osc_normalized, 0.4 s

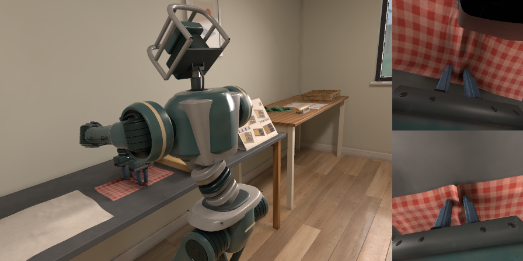R 419 12 814, 4 0 -100, -4 100 0, 26. L 533 19 814, -3 0 -100, -4 100 0, 25. Base. Camera -569 630 1336, 68 -69 -25, -73 -68 -8

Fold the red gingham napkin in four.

[-0.001, 0.004, 0.000, 0.000, -0.001, 0.004, 0.63, -0.003, -0.001, 0.000, 0.000, 0.008, 0.000, 0.63, 0.000, 0.000, 0.000]
